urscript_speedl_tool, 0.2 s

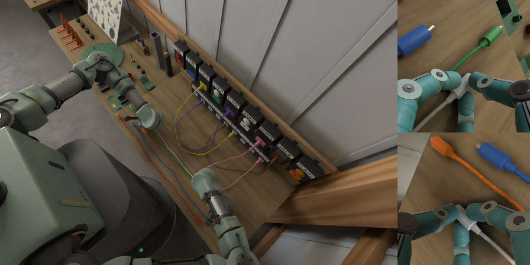R 135 879 10, 42 77 -48, -51 64 58, 12, tips 0 -16 147, 13 4 145, -12 4 145. L -267 879 485, -41 77 49, -49 -64 59, 12, tips 0 14 147, 13 -4 145, -13 -5 145. Base. Camera 894, 2 91 41, 100 -2 0

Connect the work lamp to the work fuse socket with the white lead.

speedl(in_tool([-0.003, -0.039, -0.058, 0.00, 0.00, 0.00]), a=5) # right
rq_move(255) # right
set_thumb([0.000, 0.000, 0.000]) # right
set_index([0.000, 0.000, 0.000]) # right
set_middle([0.000, 0.000, 0.000]) # right
speedl(in_tool([-0.002, 0.036, -0.061, 0.00, 0.00, 0.00]), a=5) # left
rq_move(255) # left
set_thumb([0.000, 0.000, 0.000]) # left
set_index([0.000, 0.000, 0.000]) # left
set_middle([0.000, 0.000, 0.000]) # left
set_base([0.000, 0.000, 0.00])
